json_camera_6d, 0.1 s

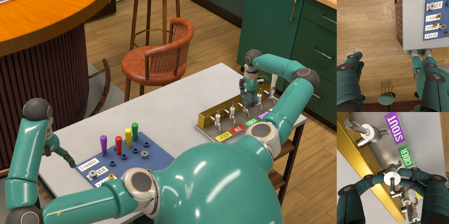R 344 -39 2079, -4 78 62, 27 60 -75, 24, tips 0 -24 129, 12 18 131, -12 18 131. L -359 181 1408, -3 78 62, 87 -29 40, 126, tips 0 75 145, 12 -74 147, -12 -74 147. Base. Camera 1335, 4 -78 -62
{"right": {"position": [0.344, -0.039, 2.079], "rotation": [0.962, -0.140, 0.234, 0.271, 0.604, -0.750], "gripper": 0.024, "thumb": [0.000, -0.024, 0.129], "index": [0.012, 0.018, 0.131], "middle": [-0.012, 0.018, 0.131]}, "left": {"position": [-0.359, 0.181, 1.408], "rotation": [-0.497, -0.548, 0.672, 0.867, -0.290, 0.404], "gripper": 0.126, "thumb": [0.000, 0.075, 0.145], "index": [0.012, -0.074, 0.147], "middle": [-0.012, -0.074, 0.147]}, "base": [0.000, 0.000, 0.000]}

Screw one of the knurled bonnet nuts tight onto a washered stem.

{"right": {"position": [0.344, -0.041, 2.082], "rotation": [0.979, 0.152, -0.136, -0.201, 0.605, -0.771], "gripper": 0.010, "thumb": [0.000, -0.020, 0.128], "index": [0.012, 0.013, 0.128], "middle": [-0.012, 0.013, 0.129]}, "left": {"position": [-0.359, 0.181, 1.408], "rotation": [-0.497, -0.548, 0.673, 0.867, -0.290, 0.405], "gripper": 0.126, "thumb": [0.000, 0.075, 0.145], "index": [0.012, -0.074, 0.147], "middle": [-0.012, -0.074, 0.147]}, "base": [0.000, 0.000, 0.000]}
